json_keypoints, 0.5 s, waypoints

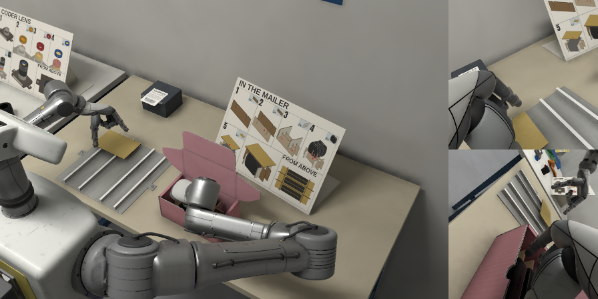R 512 -47 89, 39 -2 -92, 10 99 3, 67, tips 9 -6 134, 16 106 135, 7 48 70, -11 45 63. L 613 349 114, -8 -33 -94, -97 24 0, 71, tips 9 11 132, 17 -108 136, 7 -47 80, -11 -43 71. Base. Camera -270 -674 1257, 61 40 -68, 53 -85 -1
{"right": {"points": [465.5, -45.6, 199.8, 507.4, -90.4, 88.0, 516.1, -4.3, 90.2], "thumb": [9.4, -6.0, 133.6], "index": [16.0, 105.8, 135.2], "middle": [7.1, 47.8, 70.5], "ring": [-10.8, 45.3, 62.7]}, "left": {"points": [622.9, 388.0, 226.6, 568.6, 359.9, 113.7, 657.3, 337.4, 113.6], "thumb": [8.7, 10.5, 132.5], "index": [16.6, -107.5, 135.7], "middle": [6.7, -46.8, 79.6], "ring": [-11.0, -43.3, 70.8]}, "base": [0.0, 0.0, 0.000]}

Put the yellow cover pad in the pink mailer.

{"right": {"points": [480.2, -123.1, 261.3, 500.5, -173.9, 145.1, 526.6, -86.3, 147.4], "thumb": [9.2, -8.6, 133.6], "index": [16.0, 110.9, 135.3], "middle": [7.1, 46.6, 79.7], "ring": [-10.8, 43.6, 70.5]}, "left": {"points": [663.2, 452.7, 174.0, 619.6, 389.6, 70.9, 711.0, 395.9, 69.1], "thumb": [8.9, 10.6, 132.5], "index": [16.6, -112.1, 134.0], "middle": [6.7, -46.6, 79.2], "ring": [-11.0, -43.3, 70.4]}}
